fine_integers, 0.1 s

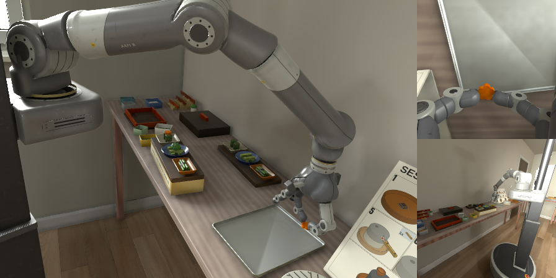R 509 -526 50, 0 0 -100, 43 90 0, 18, tips 0 -22 158, 30 116 164, 0 19 160, -30 116 164. Base. Camera -198 -781 580, 67 62 -40, 70 -70 9
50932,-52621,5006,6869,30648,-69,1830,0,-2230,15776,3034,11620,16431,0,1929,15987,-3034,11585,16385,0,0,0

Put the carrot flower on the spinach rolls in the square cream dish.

52000,-50667,6481,6642,30689,-61,331,0,-2050,15676,3034,12022,16084,0,1685,15877,-3034,11553,16408,-1,0,-1
